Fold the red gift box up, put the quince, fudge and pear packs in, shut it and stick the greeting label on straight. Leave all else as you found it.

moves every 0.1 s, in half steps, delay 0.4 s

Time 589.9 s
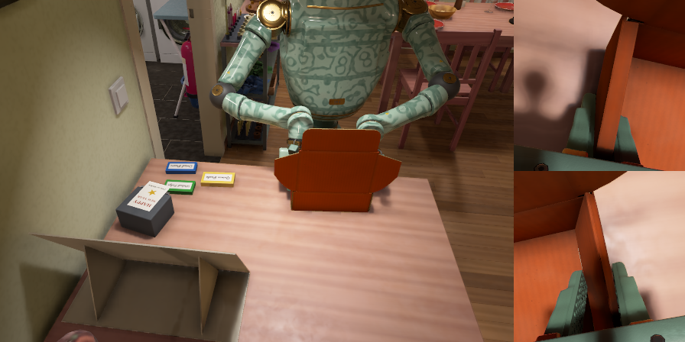C538 R523696475495590458400496505024e464644537 L579700469500591459400502504009e641631524

hold
R500506500501500504500
hold
hold
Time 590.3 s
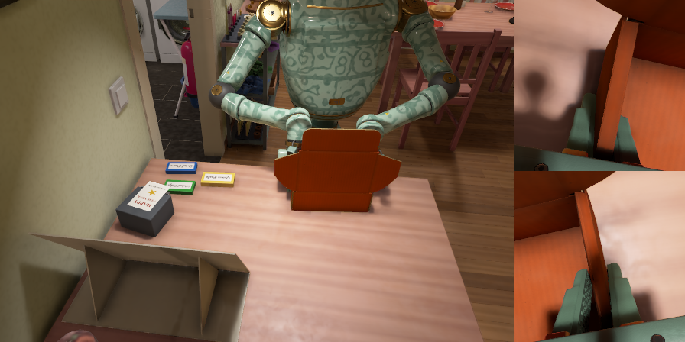C538 R522697475495591458400497505018e464644537 L579700469500591459400502504009e641631524

R500500500500500500500 L500500500500500500500
hold
hold
hold
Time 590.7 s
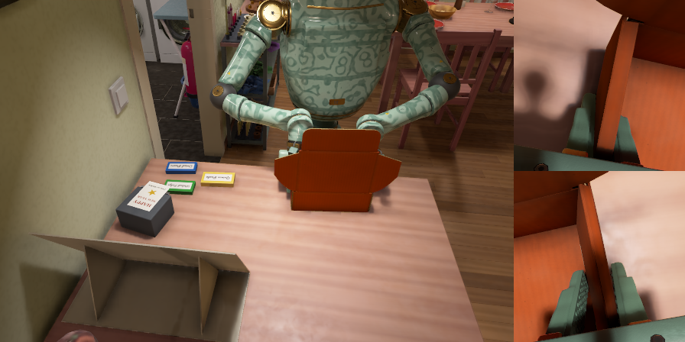C538 R523698476494591458400496505024e465645537 L579700469500591459400502504009e641631524

hold
R499500498
R499498498500502500500
hold
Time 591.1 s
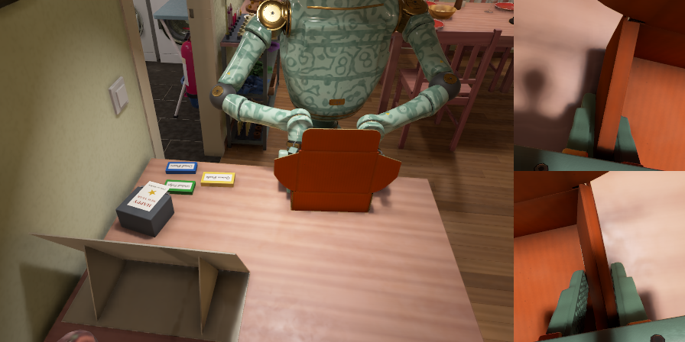C538 R523698476494591458400496505024e464645537 L579700469500592460400501504009e641631524

R500498500500500500500
hold
hold
hold
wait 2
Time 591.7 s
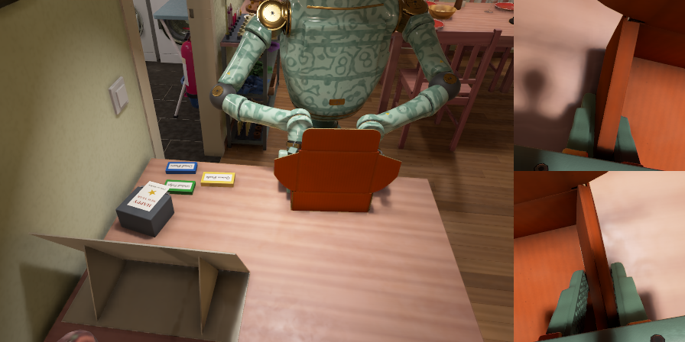C538 R523698475495591458400497505024e464644537 L579700469500592460400501504009e641631524

R500498500
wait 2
R493502500500500503500 L500506500495502496500
R486504501501500504497 L500510500494504495500
R478508501501500504500 L501512502492502496500
R477510499499502506500
R480514500499502506500
R484518499
R486522501
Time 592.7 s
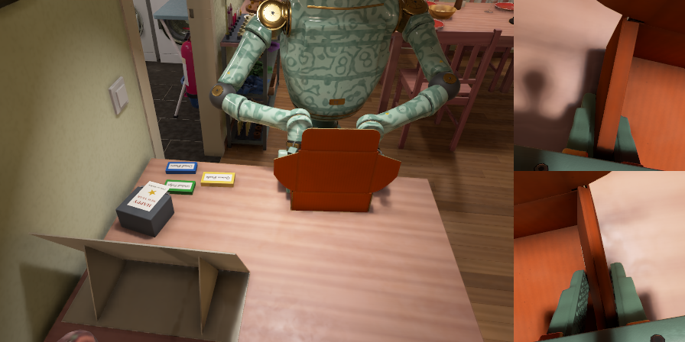C538 R522698476494591458400495505022e464644538 L579700469500592460400502505009e640631524

R484526499
R484530499
R484534499500500503493
R484532499
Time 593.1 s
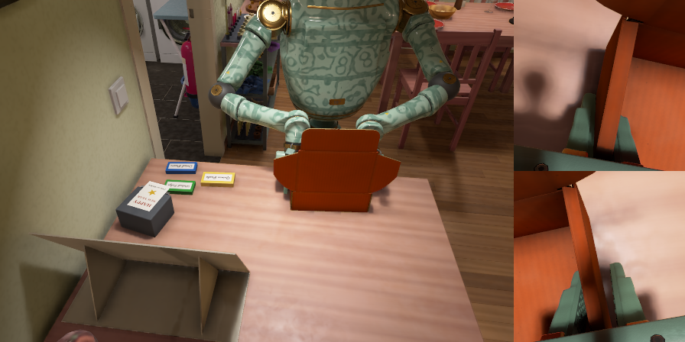C538 R520700475493590458400494505022e463644538 L579700469500591459400502505009e640631524

hold
hold
hold
hold
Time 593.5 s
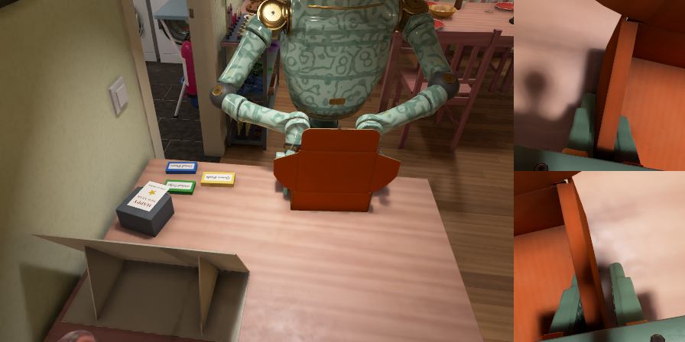C538 R520701476492591459400494506016e464645538 L579700470500591459400502504009e640631524

R492510499496500501500 L502506499496502498500
R499496498496498498509 L500502500497500500515
R499494498496498498500 L500500500
hold
R498500501
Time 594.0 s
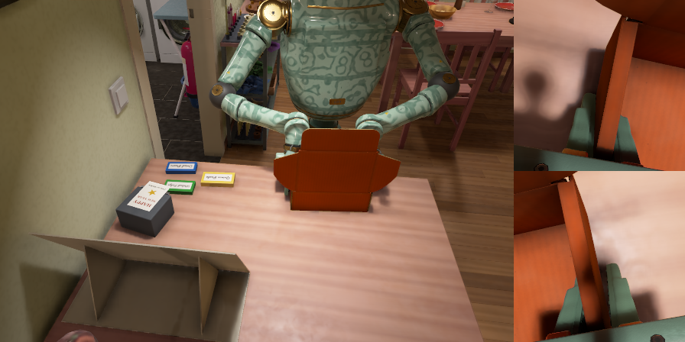C538 R520701476493591460400495505015e464645538 L579700470500591459400502505009e640631524

R501492502497500500500 L500496500
R501454502498500497500 L498458501
R503412500499500496500 L500414503497500502500
R501396502501498494500 L501390502495500504500
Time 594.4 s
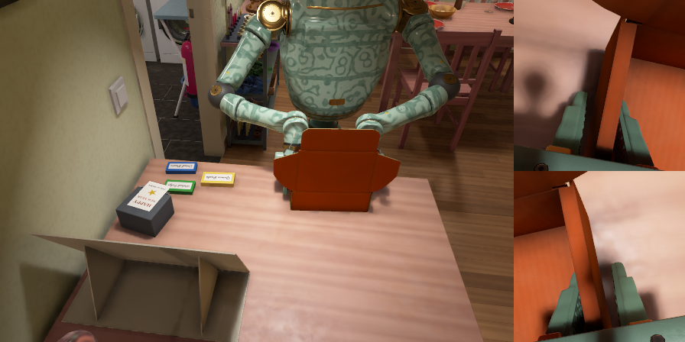C538 R520700476495591459400496505025e463644539 L579699470500591459400502505024e641631524

R495408506505494496540 L507398500491498504522e529450486
R482440513510484500540 L516424496483492507500
R468474521517474503540 L527452490475486513500
R463492527522468504540 L535466487469484515500
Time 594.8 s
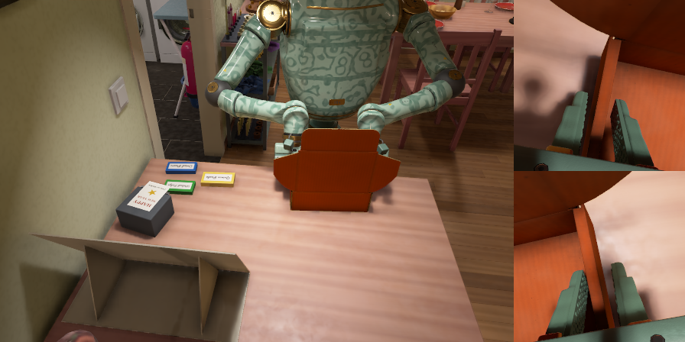C538 R520686476497591458400499504025e460640537 L579685470499590457400501505024e645625522

R460494526522468504540 L538468488469484515500
R459496525521468505540 L536470489471488514500
R457498526518468504519 L533474488471496514500
R456500524515466504500 L531478488472504513500
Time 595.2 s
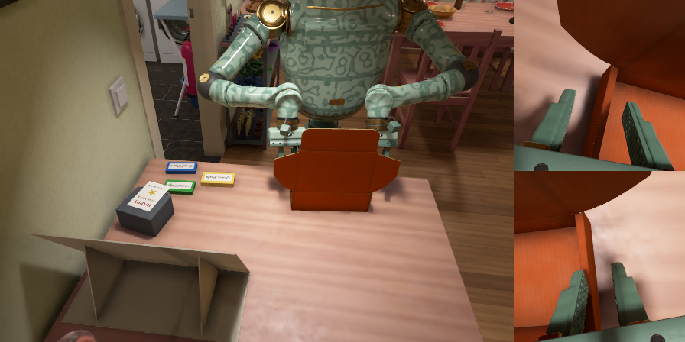C538 R515678480502595468401498488039e453633537 L584673468496582443400493497046e654621523

R454502521514466505500 L528480487474510511500
R452504519511466505500 L525482487477516509500
R450508519510464503500 L523486488480524510500
R447510516507464503500 L522488489479530508500e553482536
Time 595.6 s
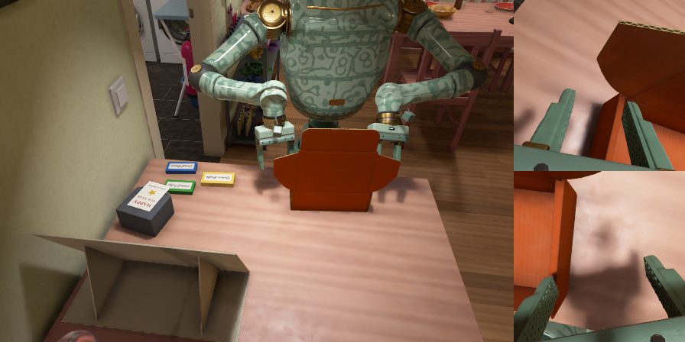C538 R506677485506598481407499464084e447628541 L591667466491568427402482496046e664623529

R446510514502462503500 L520488490480532507500
R445512513501462502500 L519490489482532506500
R445514513500462500500 L518490487484534504500
R443514514500462500500 L516492484484534502500
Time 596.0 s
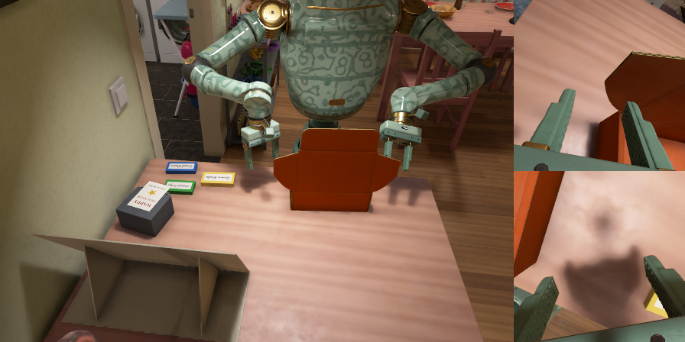C538 R495679488507599490419500442084e442624547 L596664463475554420404477515046e674622536

R445512513498460501500 L513492483486534498500
R445514513500460503500 L512492479489534495500
R443514514501460502500 L510494476491536494500
R443514514500462500500 L506494471493536490500
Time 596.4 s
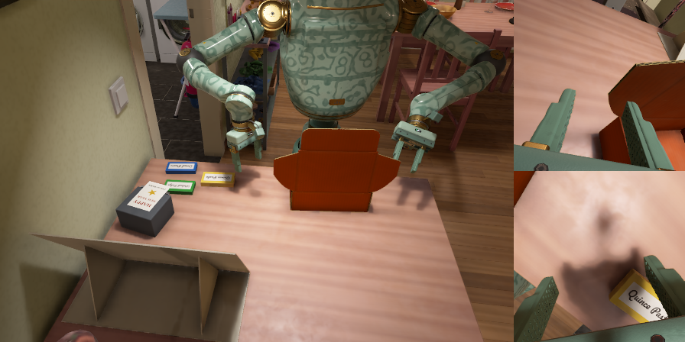C538 R484682491510599492438500422084e437619554 L599662460455544422411478540046e682618542

R443512514500462500500 L505496469493534487500
R445512513500462500500 L507496468494534485500
R446516514500462500500 L507498468494534482500
R454530511500468503500 L507496465496534481500
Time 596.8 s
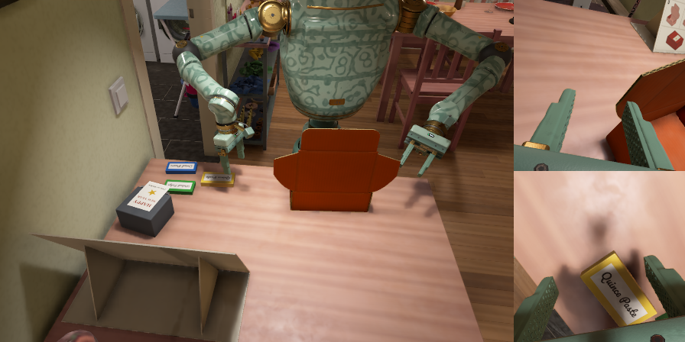C538 R472685494511599495462500407084e433615559 L602661455438541433423486562046e682611539

R464544508500474503500 L507496468497532482500
R479534505 L505496479499520488500
R492512503500494500500
hold
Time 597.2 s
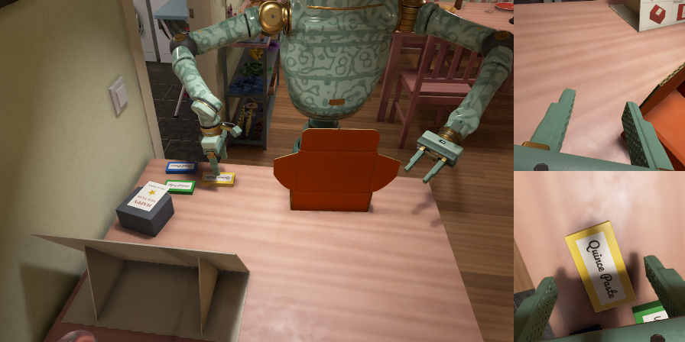C538 R461689496512599498487500401084e432612562 L603660448429547447439498579046e675599530

hold
hold
hold
L500500503
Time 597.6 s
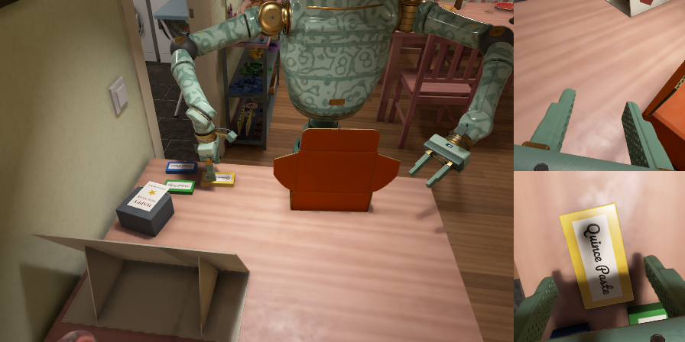C538 R459693497512599499494500400084e432613562 L603660445427550453447501585046e670597527

L499498506
hold
hold
hold
